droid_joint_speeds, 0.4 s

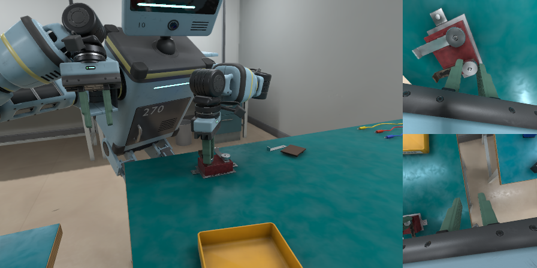R joints 113 74 -39 135 -90 115 76, 410 -369 208, 38 -16 -91, -38 -92 0, 30. L joints 121 -5 -81 81 -96 99 115, 474 -107 56, 0 0 -100, 50 -87 0, 26. Torso joints 256. Base. Camera 913 -550 348, -68 65 -34, 69 72 -2

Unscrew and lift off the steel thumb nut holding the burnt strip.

[0.00, 0.00, 0.00, 0.00, 0.00, 0.00, 0.00, 0.73, -0.05, -0.01, 0.06, 0.00, -0.06, 0.06, 1.99, 0.85, 0.000, 0.000, 0.000, 0.000]
